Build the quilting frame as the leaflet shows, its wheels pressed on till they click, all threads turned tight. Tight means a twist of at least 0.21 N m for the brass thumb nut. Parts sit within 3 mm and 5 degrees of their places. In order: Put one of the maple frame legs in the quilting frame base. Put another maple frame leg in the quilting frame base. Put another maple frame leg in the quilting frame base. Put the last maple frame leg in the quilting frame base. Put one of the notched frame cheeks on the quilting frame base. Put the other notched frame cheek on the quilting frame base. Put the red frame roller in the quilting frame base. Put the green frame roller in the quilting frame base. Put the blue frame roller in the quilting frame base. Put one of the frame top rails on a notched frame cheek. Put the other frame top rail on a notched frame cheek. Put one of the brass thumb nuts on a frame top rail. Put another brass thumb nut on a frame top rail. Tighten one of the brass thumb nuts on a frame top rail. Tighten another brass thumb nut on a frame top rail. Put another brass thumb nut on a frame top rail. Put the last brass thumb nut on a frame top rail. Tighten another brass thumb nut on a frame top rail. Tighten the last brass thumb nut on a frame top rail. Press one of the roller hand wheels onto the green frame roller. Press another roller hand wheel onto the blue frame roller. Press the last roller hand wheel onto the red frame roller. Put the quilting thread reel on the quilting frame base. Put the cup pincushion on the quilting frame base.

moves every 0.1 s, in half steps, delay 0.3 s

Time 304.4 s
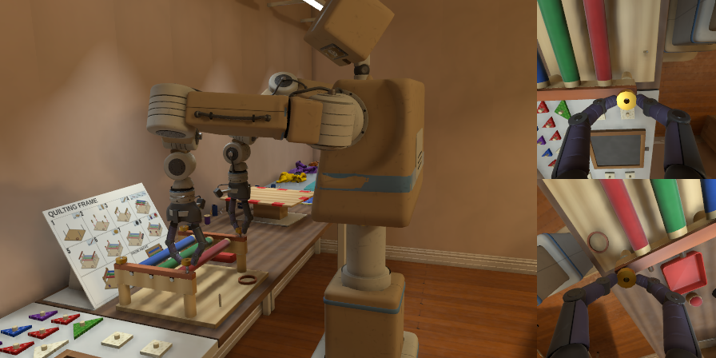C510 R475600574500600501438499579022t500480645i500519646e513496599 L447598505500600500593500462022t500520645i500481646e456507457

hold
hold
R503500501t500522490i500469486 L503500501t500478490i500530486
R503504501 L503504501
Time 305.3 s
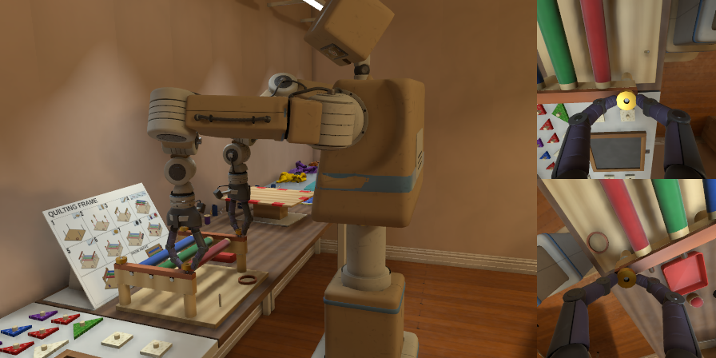C510 R475601574500600501438499579021t500481645i500519646e513497599 L447601504500600500593500462022t500520645i500481646e456508457

R504500503500618500500 L504500503500620500500
R504500503500616500500 L504500503500618500500e503482512
R504500503501616502500 L504500503500618500500
R504500503501616502500 L504500503500618500500
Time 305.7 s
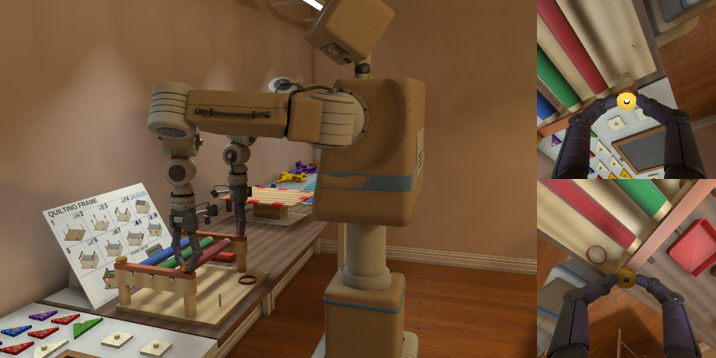C510 R475601574500600500486500599021t500480645i500519646e513501601 L447601504500600500561500421021t500520645i500481646e456506458

R504500503500616500500 L504500503500618500500e505478515
R504500503500618500500 L504500503500620500500e503486512
R504500505500618500500e500510500 L504500503498620501500
R504500505502614499500 L504500503500616500500e499506503
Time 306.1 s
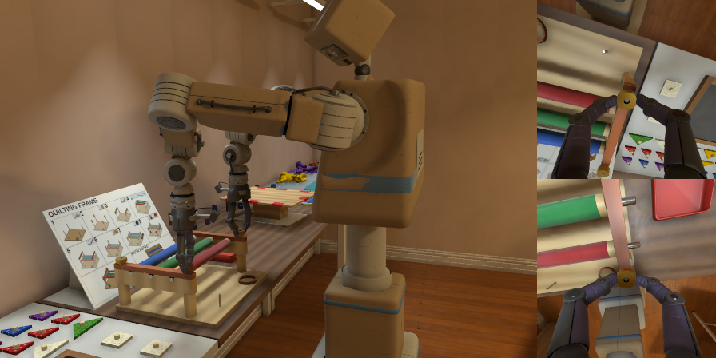C510 R475601574500600500564500577021t500480645i500518646e513506604 L447602504500600500483500402021t500520645i500482646e457502460

R504500505502614499500e496504497 L504500503500618500500
R504500505500616500500e498502496 L503500501500618500500e499512503
R504500505501618502500e499498498 L504500503501620502500
R504500505501616502500e498500496 L503500501501618502500e499508498
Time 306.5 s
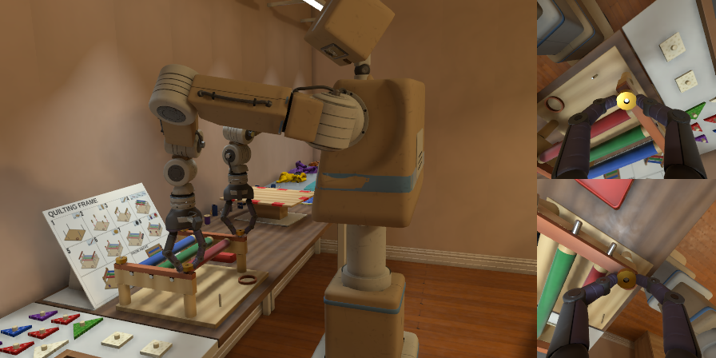C510 R475601574500600500600500504021t500480645i500518646e513509605 L447602505500600500414500448021t500520645i500482646e458499462

R506500504500616500500e499500498 L503500501500618500500
R506500504500618500500 L503500501500620500500e499508503
R506500504500616500500e497504495 L504500503501620502500
R506500504502616499500e499500494 L503500501501618502500e499510503
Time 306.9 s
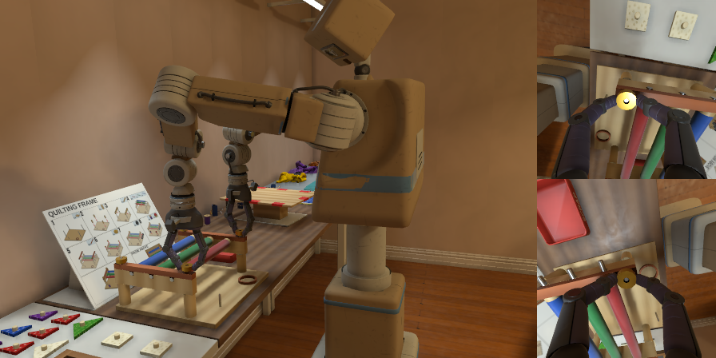C510 R475601574500600500570500429021t500481645i500519646e513509605 L447602504500600500404500528021t500520645i500481646e458500461

R504500503500618500500e499498494 L503500501501620502500i500532485e500512504
R505500502500618500500e498500496 L503500501500618500500e500514500
R505500502500616500500e499504498 L503498501500618500500
R505500502500616500500e498504496 L503498501500618500500e500506504
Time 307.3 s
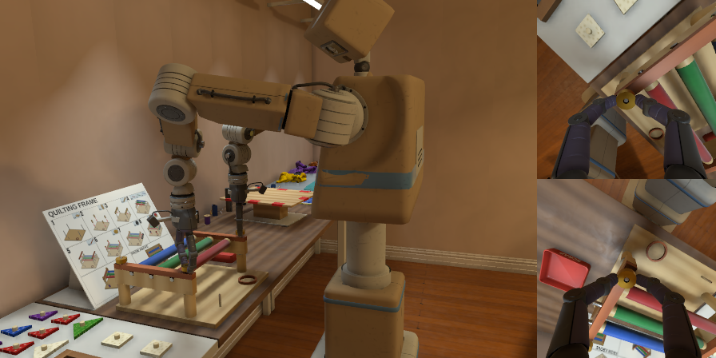C510 R475601574500600500495500400021t500481645i500519646e513509605 L447602505500600500458500591021t500519644i500480646e458499462

R505500502500616500500e500500496 L503498501501618502500
R505500502500616500500 L501500502502618499500e498508501
R505500502500614500500 L501498502500616500500
R504500503500616500500e501524502 L501498502500616500500
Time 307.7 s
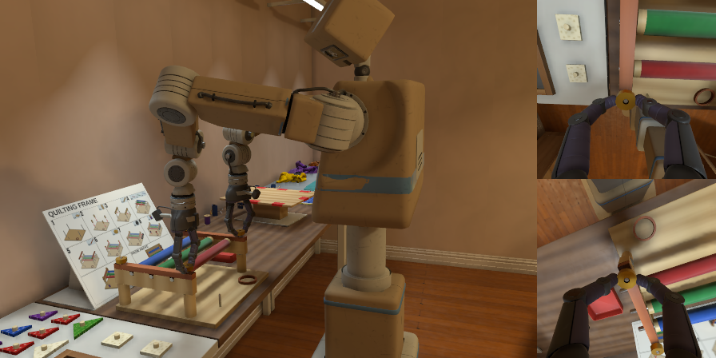C510 R475601574500600500422500437021t500481645i500519646e513510605 L447602505500600499540500592021t500519644i500480646e458500462

R504500503500608500500t500517493i500475489e497512499 L502500504500608500500t500484494i500525490
R505500502500568500500t500506498i500491497 L502500504502570499500t500494498i500509497
R505500502500526500500t500499500i500501500 Lt500501500i500499500
R504500503t500497500i500503500 Lt500503500i500497500
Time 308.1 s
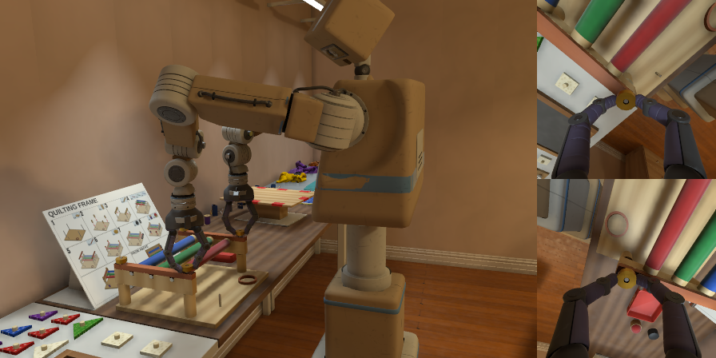C510 R475601574500600500401500516021t500481645i500519646e513512606 L447602504500600500595500531021t500519644i500481646e458498462

Rt500495500i500504500 L504498503500500500500t500504500i500495500
hold
R504496500500500500500 Li500496500
Ri500502500 Lt500501500
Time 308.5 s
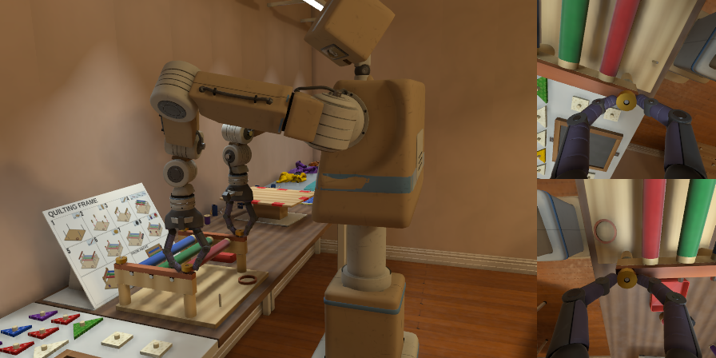C510 R475602574500600500411500545025t500479645i500521646e513513606 L447602505500600500600500500026t500521645i500479646e458497463

R504496500500496500500t500499501i500502500 L502496499500496500500t500502501
R503492501500476500500t500498501 L503490501500476500500t500502501
R503488501500452500500 L503486501500452500500t500502501
R503490501500420500500i500501500 L504488498498426501500
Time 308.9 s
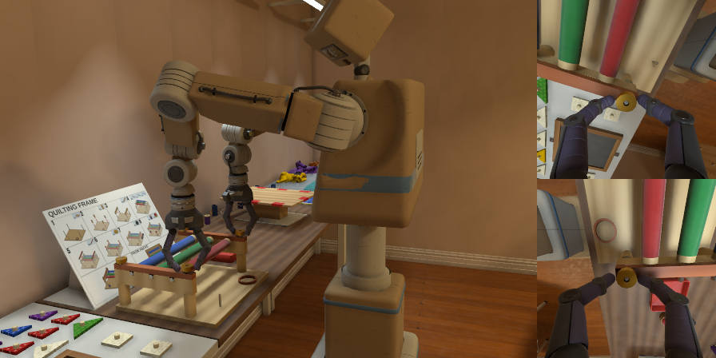C510 R475602574500600500411500546032t500475645i500524646e513513606 L447602505500600500600500500033t500524645i500474646e458497463

R504496498500394500500e497476490 L504494500500408500500
R502498499500384500500 L503496501500398500500
R504498500500378500500 L502498499500394500500
R504498500500380500500e499476489 L502498499498396501500
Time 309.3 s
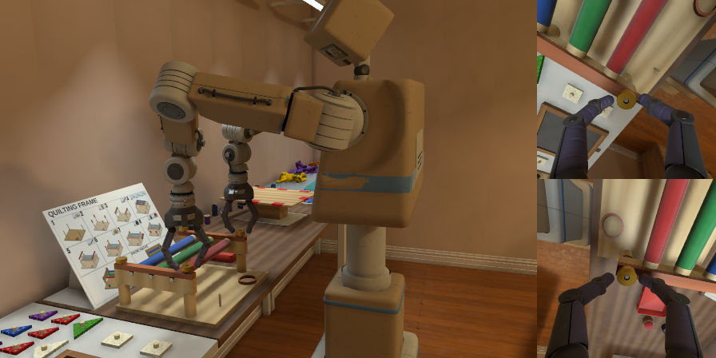C510 R475600574500600500401500513035t500474646i500526646e513510606 L447600505500600500595500532036t500526646i500474646e458498462

R503496501500378500500 L504498500498394501500
R503496501499378498500 L504496500500394500500
R504498500499380498500e500472482 L504498500500396500500
R504498500500382500500 L503498501500396500500
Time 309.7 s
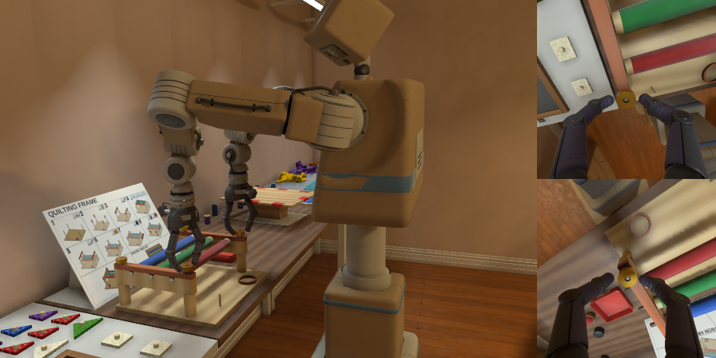C510 R475601574500600501424500435036t500474646i500526646e513505604 L447600505500600500549500587036t500526646i500474646e457502460

R503496501500378500500e500490491 L503498501498394501500
R503496501500378500500e499504498 L502496499498394501500e498512501
R504498503499382498500e499508503 L503496501500396500500
R503498501500378500500 L503496501500394500500e501498506
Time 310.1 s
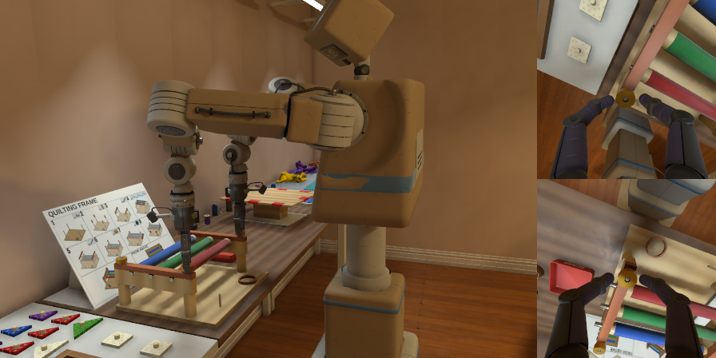C510 R475601574500600501501501400036t500474646i500526646e513499600 L447600505501600500476500597036t500526646i500474646e456506458

R504498500500380500500e498502496 L504498500500396500500
R504498500500376500500e500504500 L504498500498394501500e499500507
R504500500499378498500e498508501 L504498500500394500500e503502507
R503496501500378500500e498504496 L503496501500394500500
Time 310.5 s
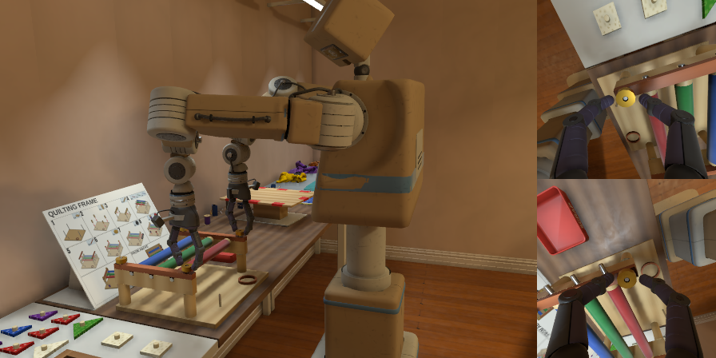C510 R475601574500600500576500435036t500474646i500526646e513499600 L447600505500600500416500555036t500526646i500474646e456507457

R503496501500378500500e499502498 L503496501500394500500e500498504
R503498501498380501500e500502500 L503498501500394500500
R503498501500378500500e499502498 L503496501500394500500e501498506
R504498503500380500500e499502498 L504498500500396500500
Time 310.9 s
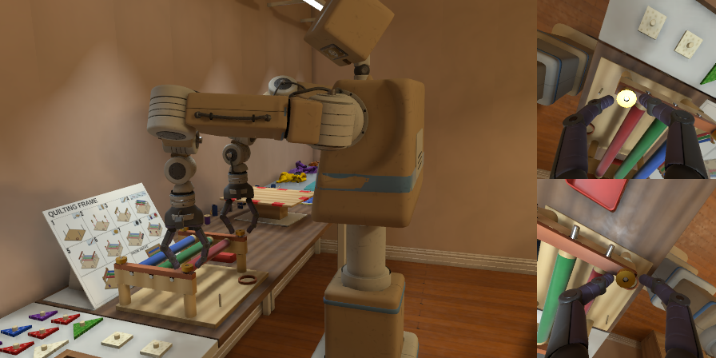C510 R475601574500600501598499518036t500474646i500526646e513499600 L447600505500600500402500482036t500526646i500474646e456508457

R503496501500378500500e498502496 L503496501500394500500e500504504
R504498500500380500500e499504498 L503498501500396500500e501498506
R504498500500380500500e499508503 L502498499500396500500
R503498501499380498500 L504498500500394500500e502500508
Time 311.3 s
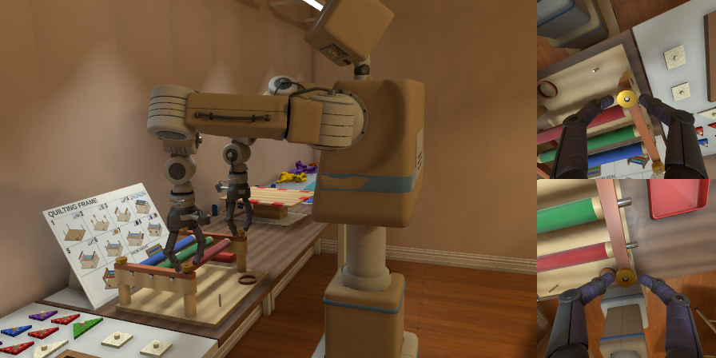C510 R475601574500600501550500587036t500474646i500526646e513499600 L447600505500600500441500419036t500526646i500474646e456507457

R503496501499380498500 L503496501500396500500
R503496501500376500500 L503496501500394500500e501502506
R504498500500384500500 L504496498500400500500e502494508
R503498501500428500500 L504496500500436500500
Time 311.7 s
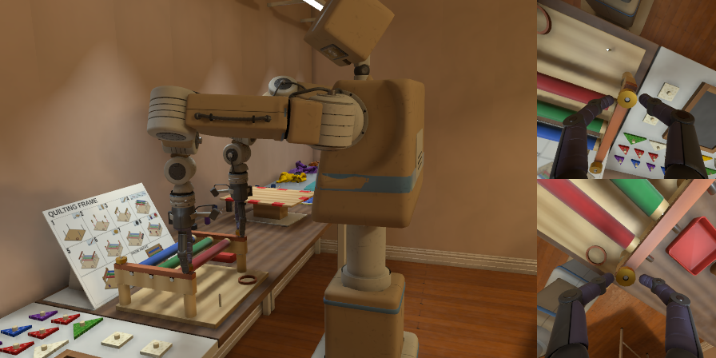C510 R475601574500600500467500595036t500474646i500526646e513499600 L447601505500600500512500401036t500526646i500474646e456507457

R503496501498472501500
hold
hold
R503506501 L502504499i500501500
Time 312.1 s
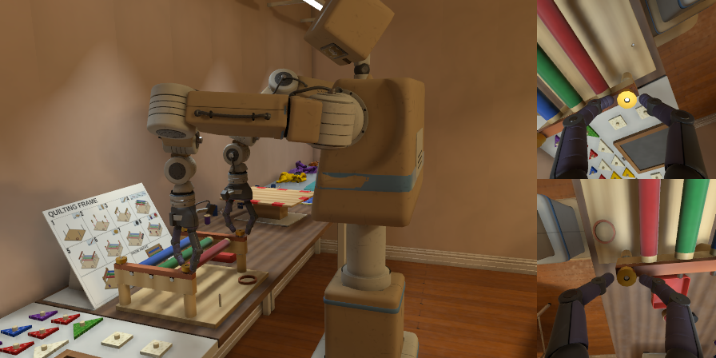C510 R475600574500600501412500547036t500474646i500526646e513494596 L447600505500600500569500428036t500526646i500474646e456507458

R503510501t500505499i500492499 L504510498t500495499i500507498
R503508501t500504500i500496500 L504508498t500496500i500504500
Rt500504500i500496500 Lt500496500i500504500
Rt500504501i500497501 Lt500496501i500503501
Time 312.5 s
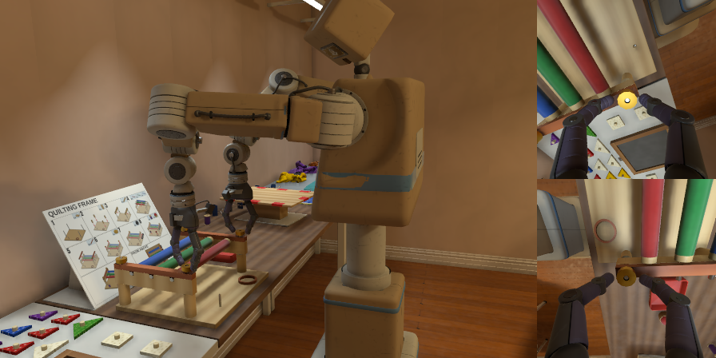C510 R475601574500600500411500545036t500474646i500526646e513494596 L447601505500600500571500429036t500526646i500474646e456507458

Rt500502500i500497500 Li500503501
Rt500510497i500485495 Lt500494498i500509497
Rt500518492i500473488 Lt500486494i500522491
Rt500522490i500468484 Lt500478489i500532483
R503496501500508500500i500470485 L503496501500506500500i500531484
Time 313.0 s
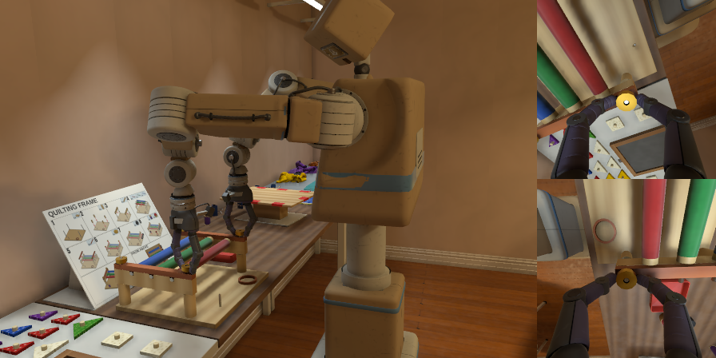C510 R475602574500600500411500545025t500479646i500521647e513495596 L447602504500600500570500429025t500521647i500479647e456508457

R503496501500548500500t500523490i500468484 L503496501500542500500t500477490i500532484
R503496501500592500500 L503496501500584500500
R503496501501614502500 L503496501501604502500e503480512
R503496501501622502500 L503496501501610502500
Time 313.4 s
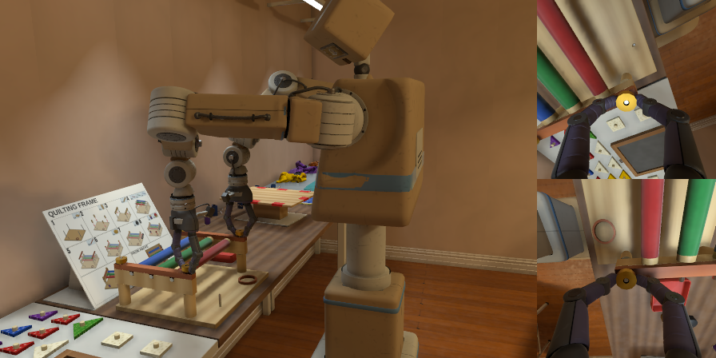C510 R475602574500600500414500551021t500480645i500518646e513495596 L447602504501600500567500426021t500519645i500481645e456508457

R501496502500622500500 L503494501500610500500
R501496502500622500500 L503494501498610501500
R501496502501622502500 L503496501500610500500e505480520
R501496502501622502500 L503496501500610500500
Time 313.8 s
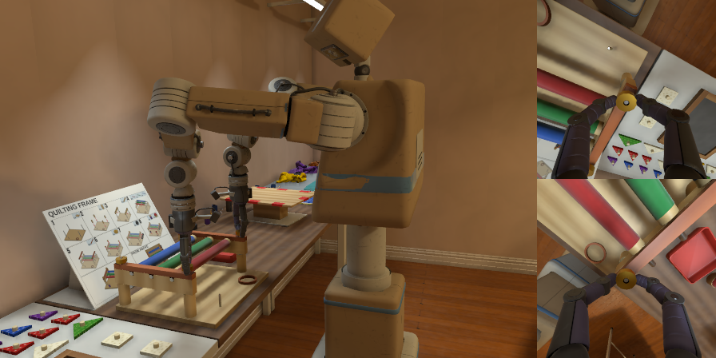C510 R475602574500600500477500597021t500480645i500518646e513500600 L447602504500600501500501400021t500519645i500481645e457505459

R501496502500622500500 L503494501500610500500e503492510
R501496502500622500500 L503494501500610500500
R502496504501622502500 L503496501500610500500e500504504
R502496504503622501500e497512499 L504494503501610502500
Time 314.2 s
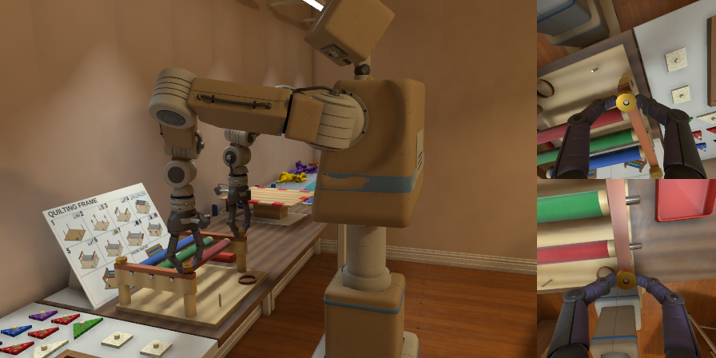C510 R475602574500600500559500580021t500480645i500518646e513506603 L447602504500600500429500429021t500519645i500481645e457500461

R502496504502620499500e497500495 L504494503501608502500e499506503
R502496504500622500500e498496496 L503494501500610500500
R503496505501620502500e499500498 L503494501500608500500e500506504
R503496505501622502500e499498498 L504494503500612500500
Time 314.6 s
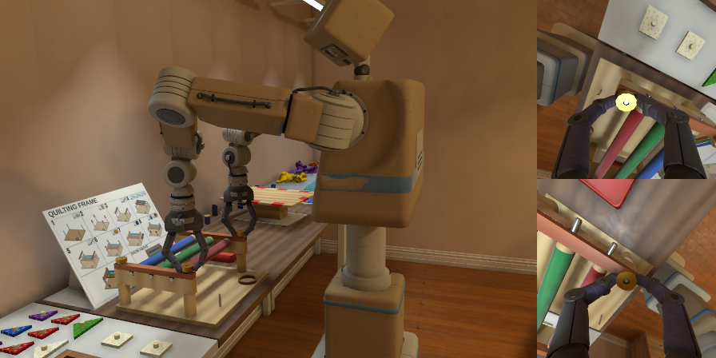C510 R475602574501600500600499505021t500481645i500518646e513510605 L447602504500600500400500501021t500519645i500481646e458500461

R504496505503622501500e497498495 L504494500500610500500e499504498
R504496505500620500500e497502495 L504494500501608502500
R504496503500622500500t500521491i500469484e498502496 L504494500501610502500e499504498
R504496503500620500500e498502496 L503496501500608500500
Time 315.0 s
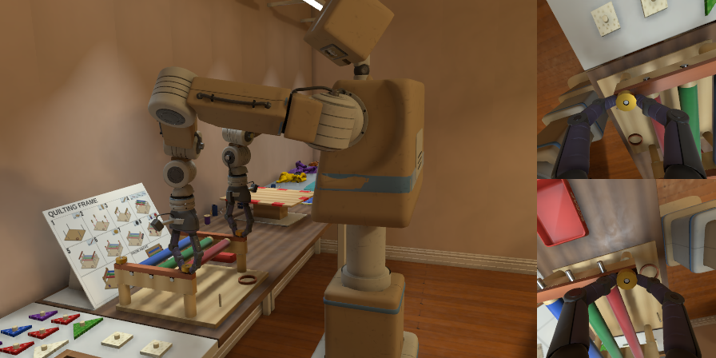C510 R475602574500600500569500428021t500481645i500519646e513510605 L447602504501600500430500571021t500519645i500481646e458500461

R505496502502620499500e498504496 L504496500500610500500e501506502
R505496502500620500500e499498494 L503494501500608500500e500506504
R504496500501620502500e497496499 L502494499500608500500
R504496500501622502500e498500496 L502494499501610502500e500502500
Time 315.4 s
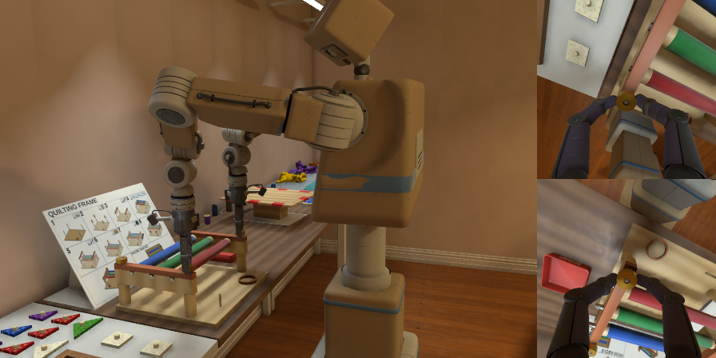C510 R475602574500600500488500401021t500481645i500519646e513510605 L447602505500600500501500600021t500519645i500481646e458500461

R504496500500620500500t500520491i500470485e496500497 L502494499501610502500
R504496500500620500500 L502494499500610500500
R503496501500620500500e497506499 L502494499500608500500
R503494501500614500500t500515494i500477490 L502494499500602500500t500483493i500525489
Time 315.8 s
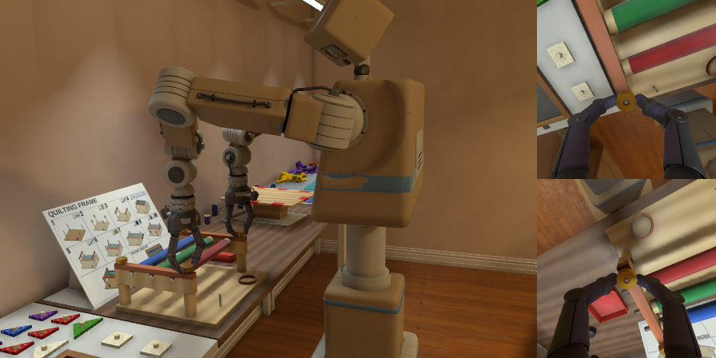C510 R475603574500600500417500445021t500481645i500519646e513510605 L447603505500600500571500570021t500519645i500481646e458500461

R502494499500576500500t500505498i500492497 L502494499500568500500t500494498i500509497
R502496499t500499500i500501500 Lt500501500i500499500
Rt500497500i500503500 Lt500503500i500497500
Rt500496500i500505500 Lt500504500i500495500
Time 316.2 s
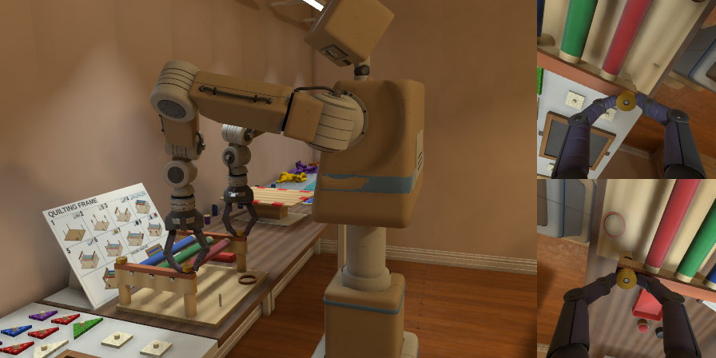C510 R475602574500600500402500522022t500480646i500519646e513511605 L447602505500600500600500505022t500520646i500481646e458497463

R504496500500500500500t500495500i500507500 Lt500505499i500494500
Ri500505500 Lt500504500
hold
R503496501500496500500 L504496500500498500500
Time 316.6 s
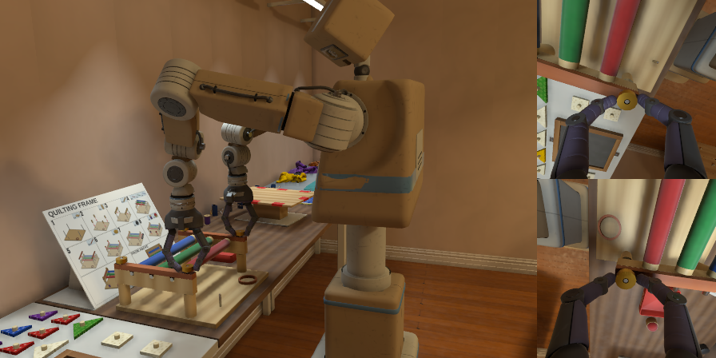C510 R475602574500600500404500528029t500476646i500522646e513512605 L447602504500600500600500500030t500524646i500477646e459496463

R503492501500476500500e497488495 L504490500500478500500
R504486500500452500500e498476496 L503486501500452500500
R504488500500418500500e498472492 L503488501498418501500
R503494501500394500500 L503494501498394501500
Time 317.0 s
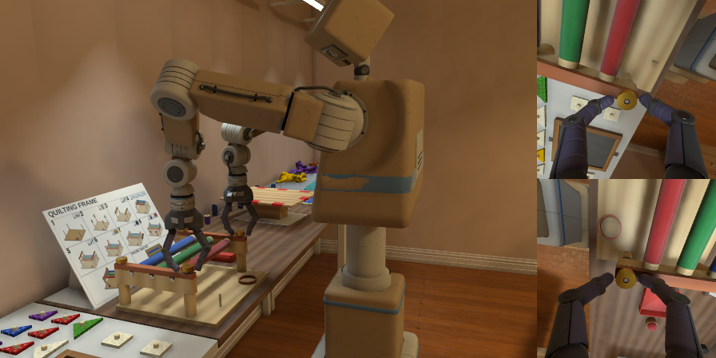C510 R475602574501600500403501525036t500473646i500526646e513512605 L447602504501600500600499502037t500527646i500474646e459496463

R503496501500380500500 L503496501501380502500
R504498500500376500500 L502498499501376502500
R503496501500376500500 L504496498500376500500
R503496501500378500500e500472482 L504498500500378500500
